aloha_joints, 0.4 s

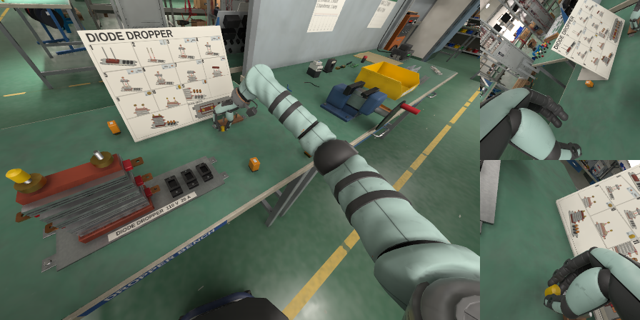R joints 82 40 -33 64 108 -91 -6, 688 -134 30, 0 0 -100, 45 89 0, 7, tips 12 29 104, 20 49 105, 5 47 105. L joints 149 107 -89 103 142 -108 53, 467 370 322, 0 0 -100, -98 20 0, 33, tips 12 -17 105, 20 -62 105, 5 -62 106. Torso joints 120. Base. Camera 235 -26 397, 60 -26 -76, -29 -95 9
[2.596, 1.876, -1.554, 1.806, 2.471, -1.880, 0.924, 0.41, 0.012, -0.017, 0.105, 0.020, -0.062, 0.105, 0.005, -0.062, 0.106, 1.423, 0.700, -0.580, 1.114, 1.881, -1.596, -0.106, 0.08, 0.012, 0.029, 0.104, 0.020, 0.049, 0.105, 0.005, 0.047, 0.105, 0.120, 0.000, 0.000, 0.000]

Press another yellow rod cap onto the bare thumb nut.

[2.596, 1.876, -1.554, 1.806, 2.471, -1.880, 0.923, 0.41, 0.012, -0.017, 0.105, 0.020, -0.062, 0.105, 0.005, -0.062, 0.106, 1.478, 0.755, -0.637, 1.374, 1.864, -1.624, 0.252, 0.00, 0.013, 0.037, 0.102, 0.019, 0.045, 0.104, 0.005, 0.044, 0.103, 0.120, 0.000, 0.000, 0.000]
